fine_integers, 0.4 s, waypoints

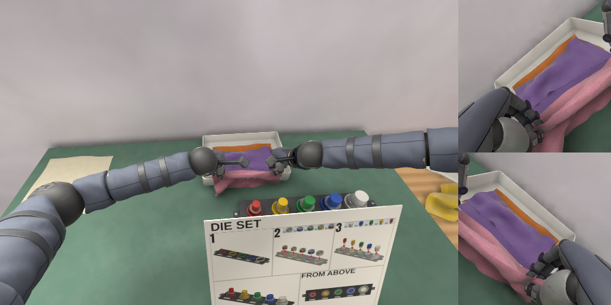R 564 -162 74, -4 7 -100, 98 22 -2, 0, tips 17 42 123, 22 57 125, 4 55 124, -13 56 122, -28 57 109. L 550 29 74, -3 -7 -100, -100 6 3, 0, tips 16 -42 123, 22 -57 125, 4 -54 125, -13 -54 122, -28 -57 110. Base. Head 0 48. Camera 129 0 662, 67 0 -74, 0 -100 0
56400,-16234,7416,-19191,-23952,-425,0,1703,4172,12295,2155,5731,12536,408,5543,12440,-1276,5557,12172,-2801,5718,10940,54992,2941,7370,21050,-22339,505,0,1639,-4231,12287,2151,-5704,12537,363,-5393,12495,-1283,-5382,12183,-2818,-5725,10961,0,0,0,-3,8392

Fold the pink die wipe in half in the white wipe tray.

56610,-16178,7934,-19271,-23888,-421,2070,1407,2971,12446,2115,6410,12499,410,6436,12500,-1276,6484,12171,-2804,6680,10941,55193,2937,7898,21042,-22339,653,2047,1478,-2912,12437,2114,-6370,12529,463,-6322,12503,-1246,-6470,12144,-2783,-6622,10933,0,0,-3,1,8390
